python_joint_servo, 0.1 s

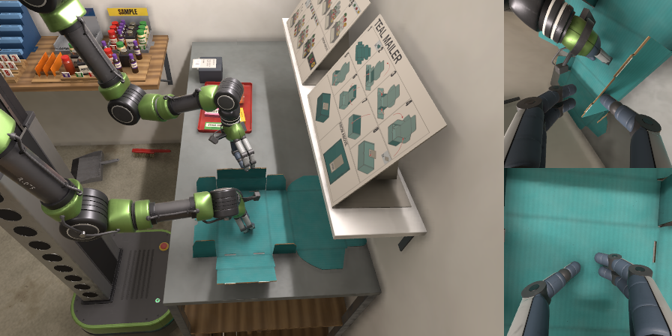R joints -10 6 81 38 -72 75, 557 -84 842, 36 -1 -93, 16 -98 7, 23, tips 0 -20 146, 12 18 146, -12 22 146. L joints -15 12 100 1 -111 -48, 555 28 1001, 31 -58 -75, -35 67 -66, 35, tips 0 27 145, 12 -25 147, -12 -25 147. Torso joints 738. Base. Camera 517 -656 1806, 6 64 -77, 100 -6 2
right.servo_j([-0.166, 0.099, 1.421, 0.669, -1.255, 1.307])
right.gripper.move(0.023)
right.move_thumb(0.000, -0.020, 0.146)
right.move_index(0.012, 0.018, 0.146)
right.move_middle(-0.012, 0.022, 0.146)
left.servo_j([-0.255, 0.208, 1.753, 0.009, -1.945, -0.831])
left.gripper.move(0.035)
left.move_thumb(0.000, 0.027, 0.145)
left.move_index(0.012, -0.025, 0.147)
left.move_middle(-0.012, -0.025, 0.147)
torso.move(0.738)
base.move(0.000, 0.000, 0.000)

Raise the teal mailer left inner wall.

right.servo_j([-0.160, 0.100, 1.390, 0.683, -1.245, 1.289])
right.gripper.move(0.028)
right.move_index(0.012, 0.018, 0.147)
right.move_middle(-0.012, 0.031, 0.150)
left.servo_j([-0.237, 0.169, 1.858, 0.050, -1.965, -0.726])
left.move_thumb(0.000, 0.026, 0.145)
torso.move(0.736)
